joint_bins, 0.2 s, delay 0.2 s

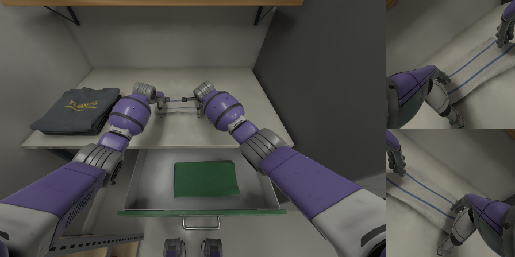R joints 73 1 -42 53 9 -60 37, 683 -29 846, 7 0 -100, 100 0 7, 91, tips 15 -6 124, 21 100 125, 4 100 125, -12 100 122. L joints 66 12 -23 62 13 -60 16, 684 172 845, 7 0 -100, -100 0 -7, 91, tips 15 6 124, 21 -100 125, 3 -100 125, -13 -100 122. Torso joints 456. Base. Head 0 52. Camera 151 0 1335, 62 0 -78, 0 -100 0

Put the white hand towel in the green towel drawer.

131 125 128 119 128 133 127 240 128 128 128 128 128 128 128 128 128 128 128 128 130 127 128 123 128 131 127 243 128 128 128 128 128 128 128 128 128 128 128 128 128 128 128 128 128 128
